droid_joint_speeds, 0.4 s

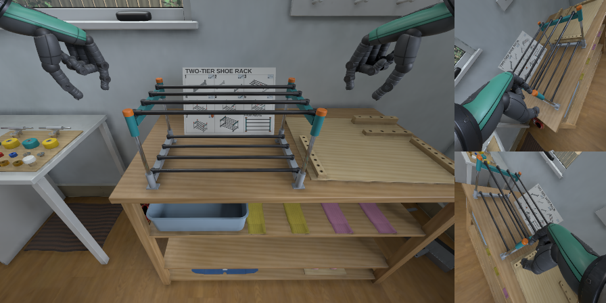R joints 88 57 -37 96 88 -92 -1, 533 -265 351, 6 5 -100, 81 58 8, 21, tips 15 22 124, 15 73 125, 6 43 74, -10 40 66, -22 39 59. L joints 83 52 -28 95 82 -98 -1, 534 265 351, 6 -5 -100, -81 58 -7, 21, tips 15 -22 124, 15 -72 126, 6 -44 74, -10 -40 66, -21 -39 60. Torso joints 208. Base. Head 0 27. Camera 166 0 471, 80 0 -60, 0 -100 0

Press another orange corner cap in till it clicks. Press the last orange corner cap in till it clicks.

[0.00, 0.05, 0.03, 0.07, 0.02, -0.02, 0.05, 0.78, 0.000, 0.000, 0.000, 0.000, 0.000, 0.000, 0.000, 0.000, 0.000, 0.000, 0.000, 0.000, 0.000, 0.000, 0.000, -0.01, 0.04, 0.04, 0.06, 0.03, -0.02, 0.04, 0.78, 0.000, 0.000, 0.000, 0.000, 0.000, 0.000, 0.000, 0.000, 0.000, 0.000, 0.000, 0.000, 0.000, 0.000, 0.000, 0.000, 0.000, 0.000, 0.000, 0.00, 0.00]
